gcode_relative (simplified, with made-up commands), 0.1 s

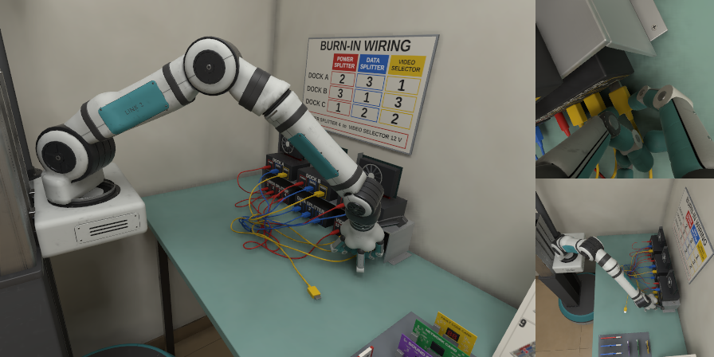R 665 -338 823, 46 21 -86, -88 0 -48, 39, tips 0 28 100, 15 0 144, 16 22 108, -16 22 108, -16 -2 145. Base. Camera 16 -758 1305, 56 75 -36, 81 -58 6

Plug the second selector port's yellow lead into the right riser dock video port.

G91 G1 X0.8 Y0.6 Z-0.6 A0.0 B0.0 C0.0 S38.4
